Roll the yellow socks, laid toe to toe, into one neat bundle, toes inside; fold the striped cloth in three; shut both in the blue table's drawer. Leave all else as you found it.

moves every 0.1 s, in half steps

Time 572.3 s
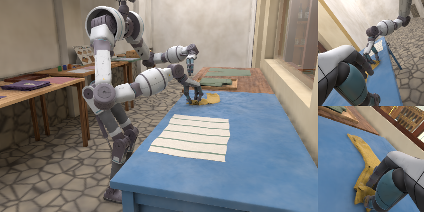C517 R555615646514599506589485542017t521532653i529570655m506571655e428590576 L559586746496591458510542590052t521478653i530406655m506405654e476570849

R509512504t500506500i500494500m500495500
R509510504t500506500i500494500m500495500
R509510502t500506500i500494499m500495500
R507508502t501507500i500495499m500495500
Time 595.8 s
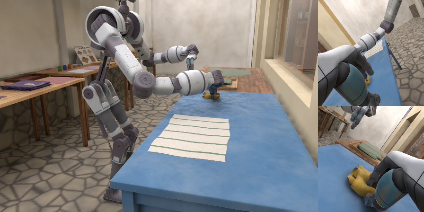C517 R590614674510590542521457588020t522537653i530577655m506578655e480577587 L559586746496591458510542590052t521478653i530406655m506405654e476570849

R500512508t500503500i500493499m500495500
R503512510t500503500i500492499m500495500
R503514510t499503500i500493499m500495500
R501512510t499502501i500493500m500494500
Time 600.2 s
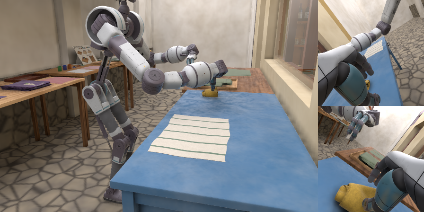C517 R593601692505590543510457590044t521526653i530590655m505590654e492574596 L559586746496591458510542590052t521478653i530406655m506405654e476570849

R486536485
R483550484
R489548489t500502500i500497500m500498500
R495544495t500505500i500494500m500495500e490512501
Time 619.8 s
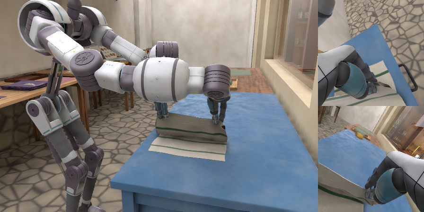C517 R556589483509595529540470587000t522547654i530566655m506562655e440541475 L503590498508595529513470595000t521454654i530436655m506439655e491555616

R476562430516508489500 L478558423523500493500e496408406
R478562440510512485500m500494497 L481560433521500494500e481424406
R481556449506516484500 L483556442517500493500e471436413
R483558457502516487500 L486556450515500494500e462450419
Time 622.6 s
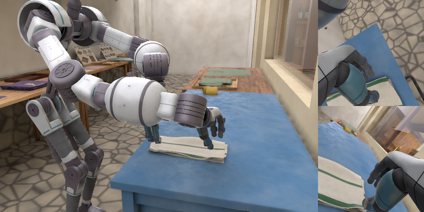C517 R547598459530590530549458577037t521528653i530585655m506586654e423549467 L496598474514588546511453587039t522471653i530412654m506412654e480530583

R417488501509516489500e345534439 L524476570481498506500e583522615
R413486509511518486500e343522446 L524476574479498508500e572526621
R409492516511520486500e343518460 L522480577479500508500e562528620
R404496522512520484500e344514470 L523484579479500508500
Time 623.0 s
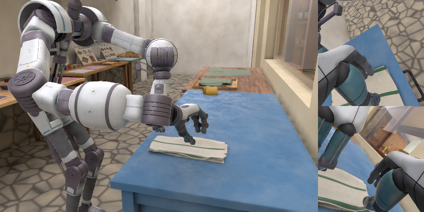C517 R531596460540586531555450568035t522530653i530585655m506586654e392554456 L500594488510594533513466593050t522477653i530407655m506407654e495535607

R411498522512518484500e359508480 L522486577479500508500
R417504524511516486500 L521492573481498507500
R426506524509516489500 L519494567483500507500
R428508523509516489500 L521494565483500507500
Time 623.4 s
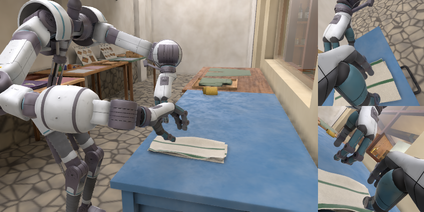C517 R514595465552580530557441557035t522530653i530585655m506586654e365555452 L504591502506598519514480597050t522477653i530407655m506406654e502541629

R429508523509514489500e401496504 L520496561485500506500
R432512524509514489500e409498508 L517500560485500506500
R436510523507514490500 L516500556485500504500
R436514525507514490500 L517500558485500504500
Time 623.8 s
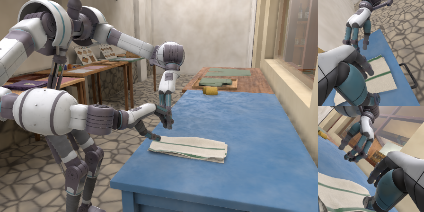C517 R501596470560574528558434548035t522530653i530585655m506586654e346554454 L508590513503600508514492599050t522477653i530407655m506406654e504547646

R437514527507514490500 L517500560489500505500
R436518529507514490500e415548552 L518500561493500504500e500508571
R436518529507514490500e414566569 L518502561495500504500e501504566
R432520530509516489500e413572581 L518502561496500501500e499504567
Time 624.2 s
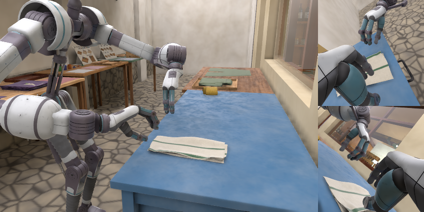C517 R489598475568568525558428539035t522530653i530585655m506586654e329562463 L511590525500600501514499599050t522477653i530407655m506406654e504549661

R419530538511520488500 L522506577e494506574
R406538550512522484500 L529506592e492500588
R404546555512524484500 L531508601e489498593
R410552557512524484500 L526512599501500502500e486500587
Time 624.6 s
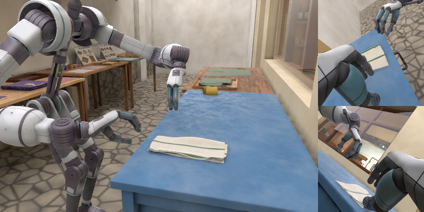C517 R471605484578560519555420524035t522530653i530585655m506586654e308578488 L516592542500600500514500599050t522477653i530407655m506406654e502550678

R422558556510524485500 L526510588e485498577
R437570556510522485500 L518508555
R449578554512522484500
R466588554511518486500 L500502500
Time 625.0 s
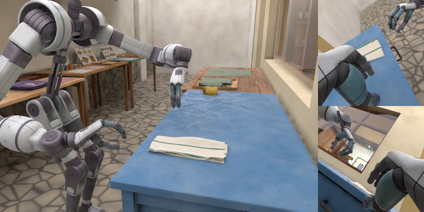C517 R458617494586549510549413509035t522530653i530585655m506586654e297593525 L520593554500600499514501599050t522477653i530407655m506406654e500550689

R492608550508512491500e540566651
R519610543503506497500
R539594528
R539562514
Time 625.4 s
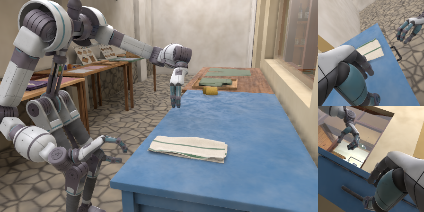C517 R460637503589545506545411503035t522530653i530585655m506586654e308605548 L520593554500600500514500599050t522477653i530407655m506406654e500550689

R524532503
hold
hold
hold
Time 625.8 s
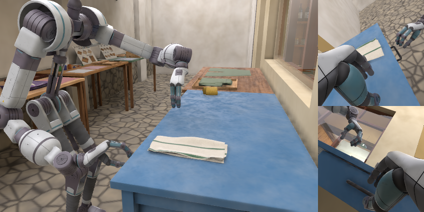C517 R463641503589546506545411504035t522530653i530585655m506586654e311607549 L520593554500600500514500599050t522477653i530407655m506406654e500550689

hold
hold
R502500501
R502498501 L502498499
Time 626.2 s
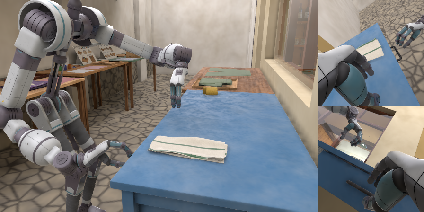C517 R463641503589546506546411504035t522530653i530585655m506586654e311607548 L520593554500600500514500599050t522477653i530407655m506406654e500550689

hold
hold
hold
R520506505
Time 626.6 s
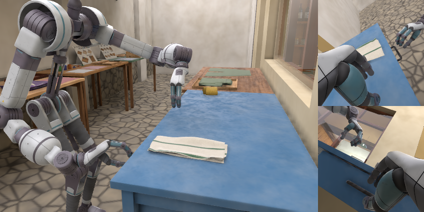C517 R463641503589546506546411504035t522530653i530585655m506586654e311607548 L520593554500600500514500599050t522477653i530407655m506406654e500550688

R542512507
R552514508e542518494
R548516507e538516493
R541512505502502499500e532514495
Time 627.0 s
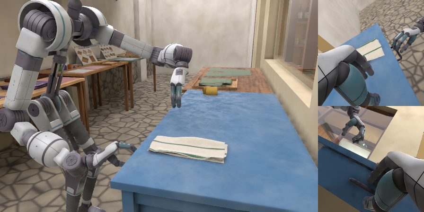C517 R473644505589545506545411504035t522530653i530585655m506586654e318610548 L520593554500600500514500599050t522477653i530407655m506406654e500549688

R533510505i500498500m500499500e529512498
R520506505500500500500t500504500i500495500m500496500
R511502503m500496500
Rt500504500i500495500m500496500
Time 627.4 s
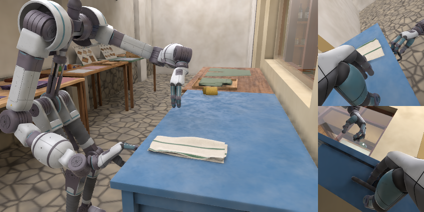C517 R477645505589545506545411503029t522533653i530581655m506583654e323612547 L520593554500600500514500599050t522477653i530407655m506406654e500550688

Rt500503500m500496500
Rt500503500i500496500m500496500
Rt500503500i500495500m500495500
Rt500503500i500495500m500495500
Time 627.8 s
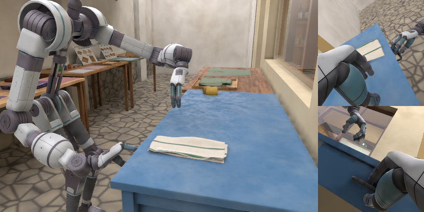C517 R477645505589545506545411503020t522536653i530576655m506578654e323612547 L520593554500600500514500599050t522477653i530407655m506406654e500550688

Rt500503500i500495500m500495500
Rt499504500i500499500m500495500
Rt499504500m500495500
R500502500t500504500i500500499m500495500
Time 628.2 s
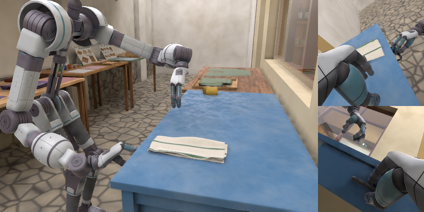C517 R477645505589545506545411503011t521541653i530575655m506570654e323612547 L520593554500600500514500599050t522477653i530407655m506406654e500550688

Rt500504500m500495500
Rt500504500m500495500
Rt500504500
Rt500504500i501500500
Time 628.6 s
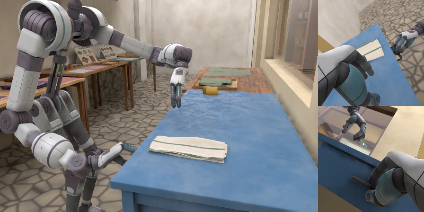C517 R477645505589545506545411503004t521545653i530575655m506565654e323612547 L520593554500600500514500599050t522477653i530407655m506406654e500550688

Rt500504500i501500500
Rt500504500i500499500
Rt500504498i499496499m500498499
Rt502515494i499489496m501494497
Rt503525489i499482493m501491495
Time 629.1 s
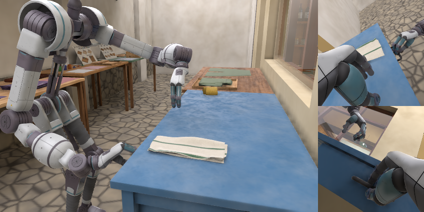C517 R477645505589545506545411503000t522550652i530574654m506563653e323612547 L520593554500600500514500599050t522477653i530407655m506406654e500550688

R496498501t504530486i500479492m501490495
R475496507i500480492
R448494515
R412494526t503528487e431474536
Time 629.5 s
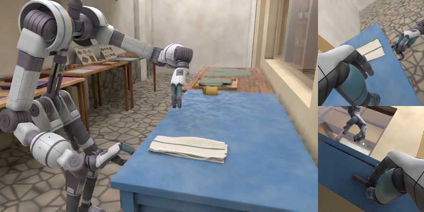C517 R473646506589546506546411502000t523552651i530573654m506561653e321611549 L521593554499600500514500599050t522477653i530407655m506406654e500550688

R389494532t503528487e415464545 L495498504
R375494536e409456551
R373492537e410452555
R373492537e412448557
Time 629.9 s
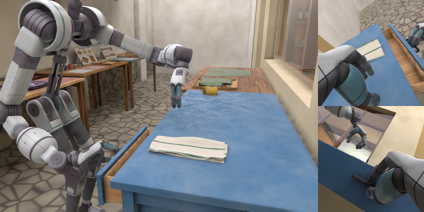C517 R451646513589546505546411502000t523553651i530573654m506561653e305604558 L520593554499600500514500599050t522477653i530407655m506406654e500549689

R373492537e418446555
R374492539e422442554
R371492537e426440553
R371492537e430438554
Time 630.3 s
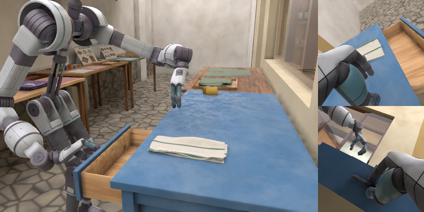C517 R428646519589546505546411502000t523553651i530573654m506561653e291594569 L520593554499600500514500599050t522477653i530407655m506406654e500549689

R374492539e434436552
R374492539e439436549
R374492539e442434546
R378492538e448434542
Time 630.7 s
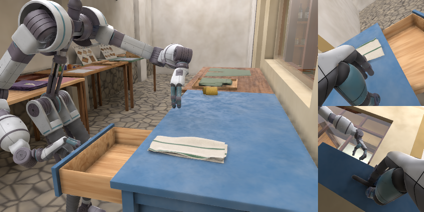C517 R405646526589546505546411502000t522552652i530573654m506561653e280583579 L520593554499600500514500599050t522477653i530407655m506406654e500550689

R385490535e457440538
R403490530e465450531
R424490524e473460522
R454490515
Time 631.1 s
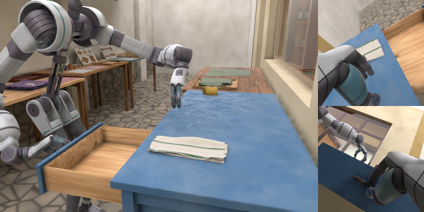C517 R391645530589546505546411502000t522552652i530574654m506562653e273574585 L520593554499600500514500599050t522477653i530407655m506406654e500550689

R476490509
hold
R476490509
hold
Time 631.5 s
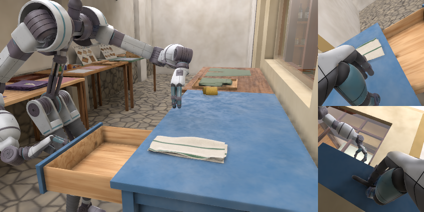C517 R391646530589546505546411502000t522552652i530574654m506562654e274574585 L521594554499600500514500599050t522477653i530407655m506406654e500550689

R483490505t502515494i499489496m500495497
R494486502t500499500i500499500m500499500
R499486498i500501500m500501500
R499488498
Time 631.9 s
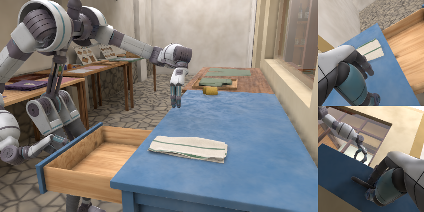C517 R391644530589545506545411503002t522546653i530574654m506563654e273574585 L520593554500600500514500599050t522477653i530407655m506406654e500550689

Rt500503499i500502500m500501500
Ri500502500m500501499
Rt500500498i500505500m500506499
Rt499494498i500508500m500512500
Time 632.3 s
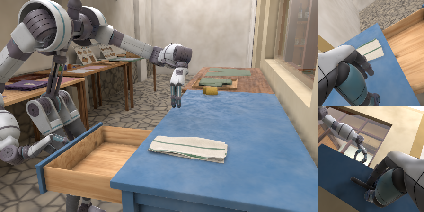C517 R391644530589545506545411503009t522544653i530578654m506567653e273574585 L520593554500600500514500599050t522477653i530407655m506406654e500550689

R485488498t499489499i500511500m500517501
R461472495t499485500i500511500m500516501e476468503 L500500500
R440444488t499487500e460444505
R433412478t500495501i500502500e449424504
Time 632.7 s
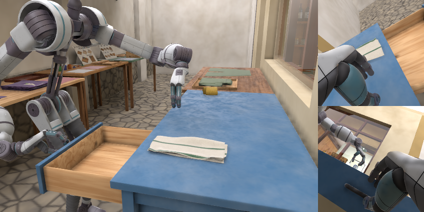C517 R384638529589545506545411503037t521529652i530590654m506584654e269568585 L520593554500600500514500599050t522477653i530407655m506406654e500550689

R455390465t500500501i500499500e454428501
R495382454t500502501i500498500e463444488
R543392446t500502500i500498500e478476469
R579408444i500497500e491504448
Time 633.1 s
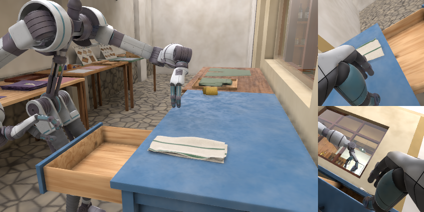C517 R384614519589546506546411503037t521530653i530588654m506586654e261556582 L520593554500600500514500599050t522477653i530407655m506406654e500550689

R605428445i500497500e506532436
R618442447e518550424
R625452449495496504500e524556402
R632460451489486514500e535564377
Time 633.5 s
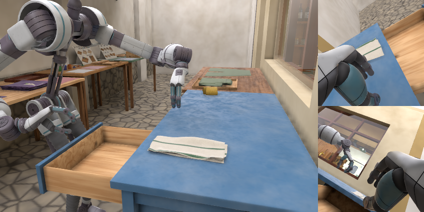C517 R407602509587548508548412506035t521530653i530586654m506586654e263563566 L520593554500600500514500599050t522477653i530407655m506406654e500550688

R637462454483478521500e549568359
R639466454482476524500e568570345
R639470456483476526500e585564334
R642474459483476526500e607562330
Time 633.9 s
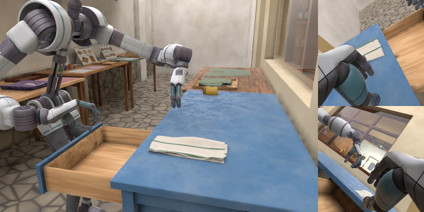C517 R434597501576563517559423525035t521530653i530586654m506586654e275577535 L520593554500600500514500599050t522477653i530407655m506406654e500549689

R639478462482478524500e623560343
R631480464481480522500e626538347
R624482468483480521500e621500336 L500498494
R623484471483480521500 L494498473
